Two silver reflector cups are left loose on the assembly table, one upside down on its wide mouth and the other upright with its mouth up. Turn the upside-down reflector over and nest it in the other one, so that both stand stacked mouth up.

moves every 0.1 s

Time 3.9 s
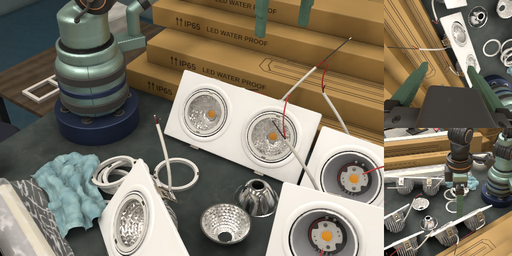C539 R537583423500600500412500452080

hold
R499503497500499499500
R497509491499497497500
R495516484498495494500
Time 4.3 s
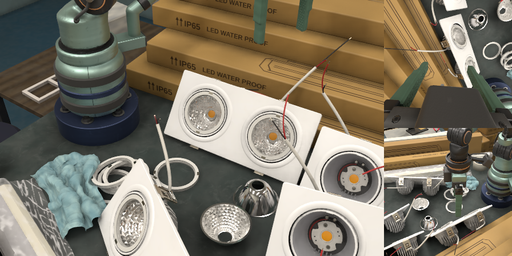C539 R536585421503600499414503450080

R494522478497493492500
R492528474496492491500
R491532470494491490500
R490533467493490489500
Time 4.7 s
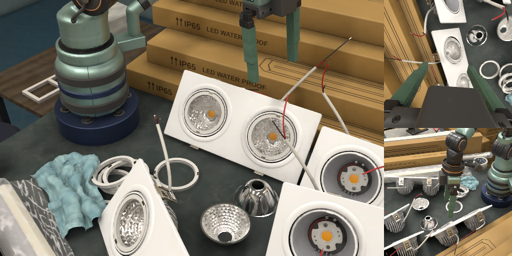C539 R533597410517598494421510439080

R490534466491490490500
R490534466490490491500
R490535465489490491500
R491535465487491492500
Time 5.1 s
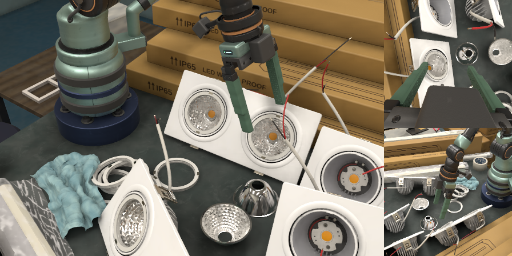C539 R530610398530594485431511428080

R491536466487492492500
R493534469487493493500
R495531473488494494500
R498527479490496495500
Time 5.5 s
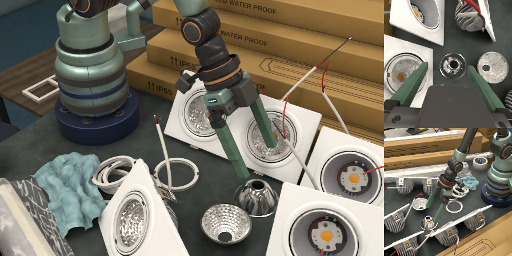C539 R528626385542586471441502420080

R500522486493498496500
R501514492496499497500
R501505496
hold
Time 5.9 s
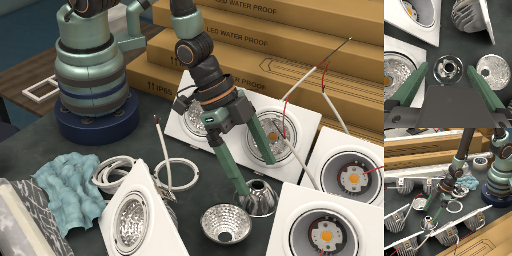C539 R528631382546583467442500419080

hold
R500501499
R501506498498500497500
R502512496495500494500
R502516496494500492500
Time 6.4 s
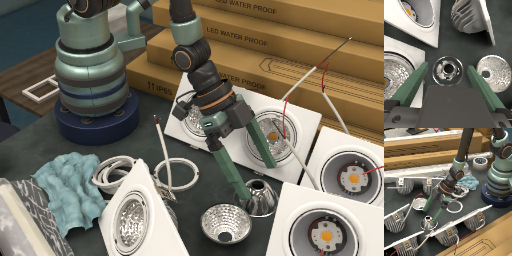C539 R528633381549580465442500419080

R502518497494501491500
R502516498495501492500
R501512499496500494500
R500506500497500496500
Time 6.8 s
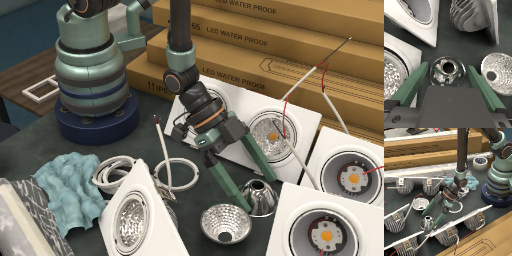C539 R529640380557571459441500419080

R500503500
hold
hold
R500500500500500500497
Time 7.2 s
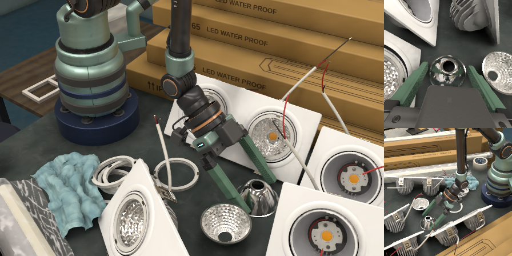C539 R529641380558570458441500419080

R500500500500500500496
hold
R500500500500500500497
hold
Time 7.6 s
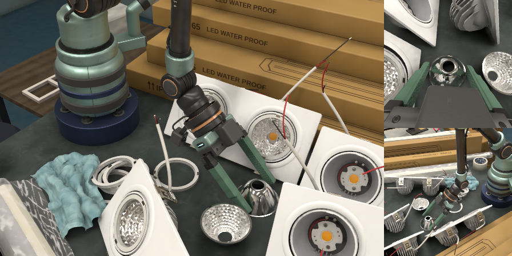C539 R529641380558570458441500419074

R500500500500500500497
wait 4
R499497501502500503500
R497492502505500507500
R494490503508500512500
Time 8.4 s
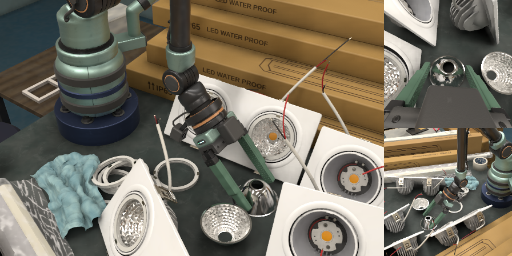C539 R529639381555573460441500419071

R490490505511500515497
R487490507513501517500
R490493505509501512500
R495498502504500505497
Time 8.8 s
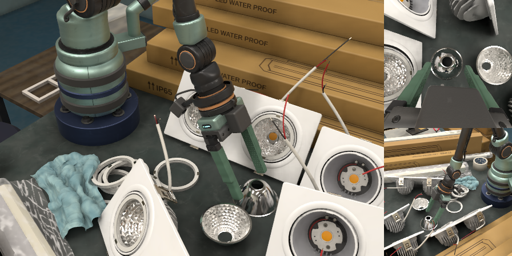C539 R524635383538588472440500420068

hold
R500501501500500500497
R500500500
R500500500500500500497
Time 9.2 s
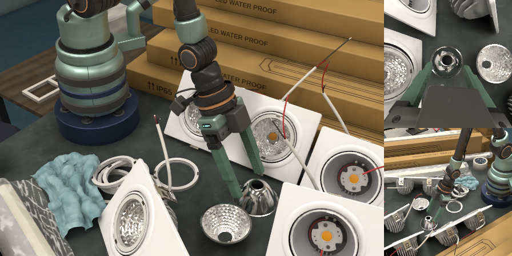C539 R524635383537589472440500420062

hold
R500500500500500500497
hold
R500500500500500500497
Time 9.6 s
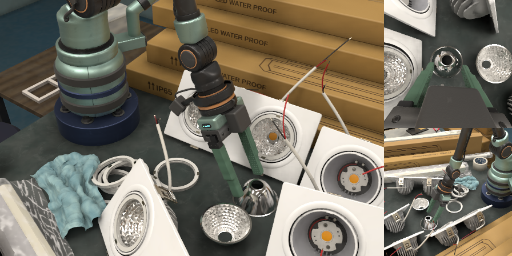C539 R524635383537589472440500420056

hold
R500500500500500500497
hold
R500500500500500500497
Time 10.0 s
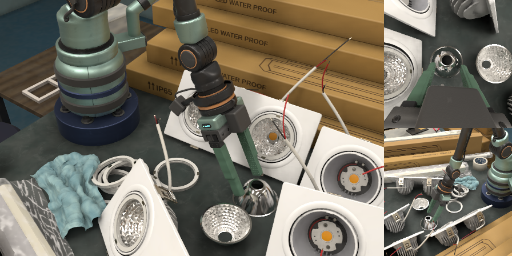C539 R524635383537589472440500420050

hold
R500500500500500500497
hold
R500500500500500500497
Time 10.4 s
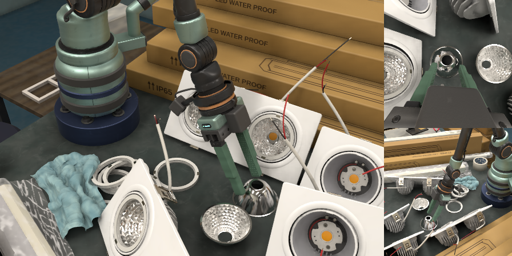C539 R524635383537589472440500420044

hold
R500500500500500500497
hold
R500500500500500500497
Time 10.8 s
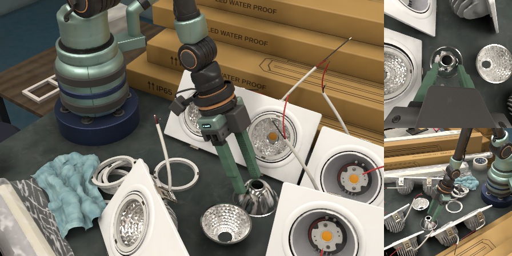C539 R524635383537589472440500420038

hold
R500500500500500500497
hold
R500500500500500500497
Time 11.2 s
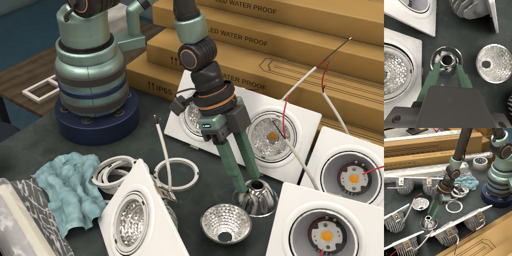C539 R524635383537589472440500420032

hold
R500500500500500500497
hold
R500500499500500500497
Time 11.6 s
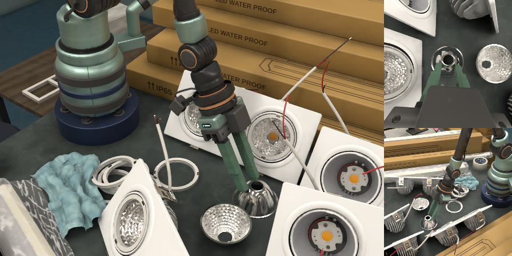C539 R524635383537589472440500420026

hold
R500501500500500500497
hold
R500501500500500500497
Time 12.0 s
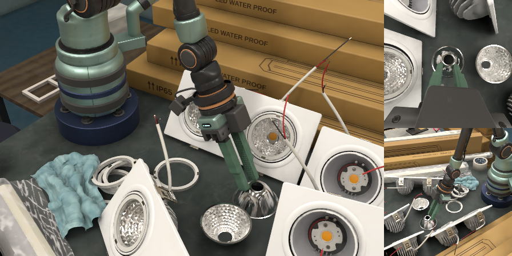C539 R524635383538588472440500420020

hold
R500502500500500500497
hold
R500502500500500501497
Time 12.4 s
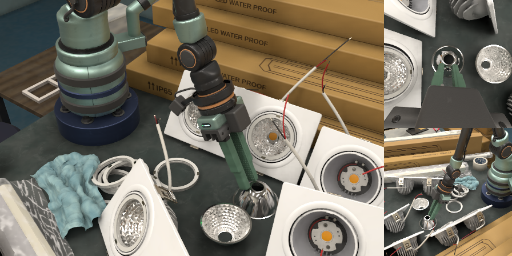C539 R524635383538588472440500420015

hold
R500502500500500501497
hold
R500502500500500500497
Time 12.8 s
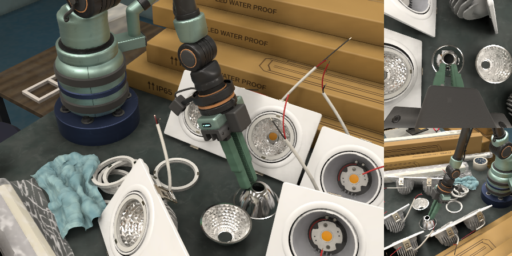C539 R524635383537588472441500420010

hold
R500501500500500500497
R500500500
hold
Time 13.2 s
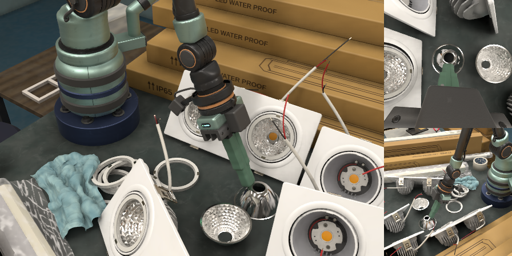C539 R524635383538588472441500420000

hold
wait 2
R500500500500500500540
R500501500500500500540
R500501500500500500540
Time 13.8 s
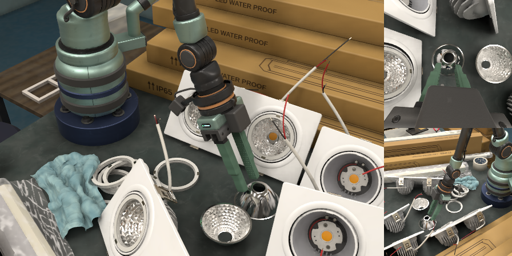C539 R524635383537588472441500420039

R500501500500500500540
R500500500500500500530
hold
R503501498
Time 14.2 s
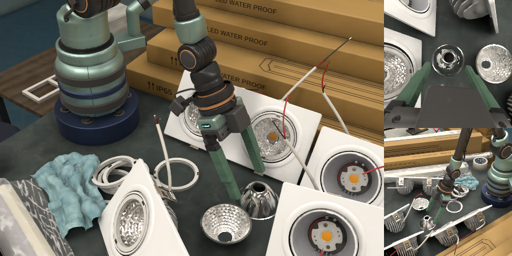C539 R524635383537588472441500420070

R508504495501500501500
R511505492
R511506491501500502500
R510505492
